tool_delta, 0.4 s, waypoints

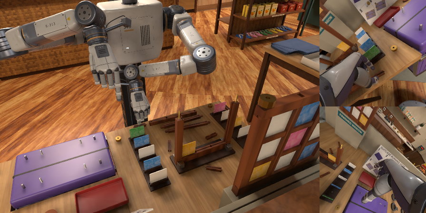R -155 372 597, 0 100 0, 39 0 -92, 72, tips 15 -12 123, 15 105 124, 6 43 74, -10 40 66, -22 39 60. L -119 676 794, -2 100 -1, -30 0 95, 12, tips 15 -28 124, 15 -66 126, 7 -43 74, -10 -40 66, -22 -39 59. Base. Camera 719, -2 60 80, 100 3 0

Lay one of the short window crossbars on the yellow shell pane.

R500500500500500500499t500500500i500500500m500500500r500500501l500500500 L494501500500497500500t500500500i500500500m500500500r500500500l501500500 B500500500
